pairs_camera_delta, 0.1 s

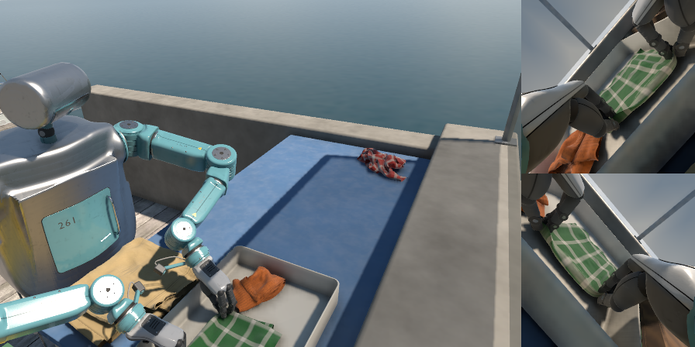R -175 413 793, 23 91 33, 91 -8 -41, 0, tips 13 34 125, 21 47 125, 5 50 126. L -91 344 922, 23 92 33, -74 -5 67, 0, tips 15 -35 125, 21 -49 125, 4 -48 126. Base. Camera 752, -3 -89 -46

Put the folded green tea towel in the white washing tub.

R: position x=+0 y=+0 z=+0 rotation rx=+0.0 ry=+0.0 rz=+0.0 grip=-1 thumb thumb_x=+3 thumb_y=+7 thumb_z=-3 index index_x=+0 index_y=+7 index_z=-1 middle middle_x=-1 middle_y=+9 middle_z=-1 | L: position x=+0 y=+0 z=+0 rotation rx=+0.1 ry=+0.0 rz=+0.1 thumb thumb_x=+1 thumb_y=-6 thumb_z=-3 index index_x=+0 index_y=-5 index_z=-1 middle middle_x=+0 middle_y=-10 middle_z=-1 | base forward=+0 left=+0 turn_left=+0.0
